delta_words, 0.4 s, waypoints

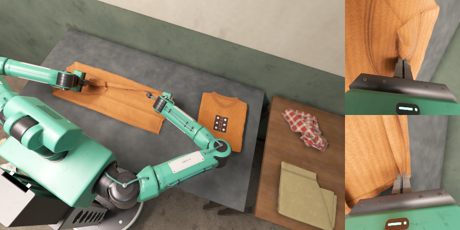R 66 1143 630, 19 80 56, 25 -60 76, 4. L -415 1123 721, 18 84 51, 28 -54 79, 2. Base. Camera 1175, 7 90 42, 100 -8 0

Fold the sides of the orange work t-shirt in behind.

R away 4 tipaway 0 close 3 L down 6 away 2 close 2 B500500500
